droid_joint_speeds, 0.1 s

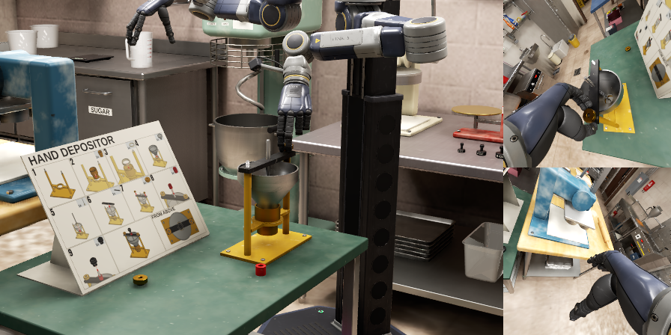R joints 61 96 -62 107 77 -89 45, 483 -238 1197, 0 0 -100, 100 0 0, 96, tips 15 -12 123, 21 106 124, 4 106 125, -13 107 122, -28 104 102. L joints 81 87 -101 127 45 -91 105, 377 360 1009, 1 -2 -100, -56 -83 1, 33, tips 15 -23 124, 24 -71 125, 7 -70 125, -10 -40 59, -22 -40 53. Torso joints 643. Base. Camera 1233 1873 1419, -44 -86 -26, -89 45 0

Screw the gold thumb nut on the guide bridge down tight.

[0.02, -0.05, -0.05, 0.05, -0.05, 0.04, 0.02, 0.00, 0.000, 0.000, 0.000, 0.000, 0.000, 0.000, 0.000, 0.000, 0.000, 0.000, 0.000, 0.000, 0.000, 0.000, 0.000, -0.84, 0.35, -0.17, -0.67, 1.11, -0.62, 2.00, 0.66, 0.000, 0.000, 0.000, 0.000, 0.000, 0.000, 0.000, 0.000, 0.000, 0.000, 0.000, 0.000, 0.002, 0.007, 0.025, 0.025, 0.000, 0.000, 0.00]
